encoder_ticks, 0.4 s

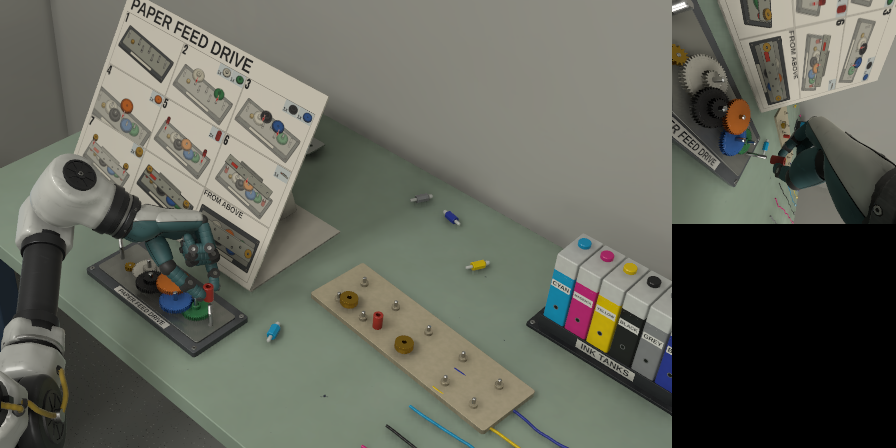R joints 24 13 83 -45 -99 21, 424 -473 81, -54 -46 -70, 63 -77 2, 2, tips 15 35 124, 16 59 125, 6 45 63, -10 42 56, -22 42 51. Torso joints 348. Base. Camera -624 -478 1042, 77 -12 -63, -12 -99 5
2319,2200,2987,1534,921,2281,2,15,35,124,16,59,125,6,45,63,-10,42,56,-22,42,51,348,0,0,2048

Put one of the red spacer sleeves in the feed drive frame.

2315,2199,2976,1536,930,2293,0,16,42,121,18,52,123,6,45,63,-10,42,56,-21,42,51,348,0,0,2048
